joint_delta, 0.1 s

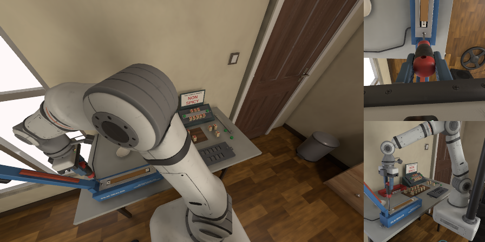R joints -55 19 99 0 61 138, 351 420 258, 0 1 -100, -99 -13 0, 31. Torso joints 486. Base. Camera 2 123 724, 70 -24 -67, -33 -94 0

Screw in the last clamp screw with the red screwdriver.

R500495498500508480469 B500500500
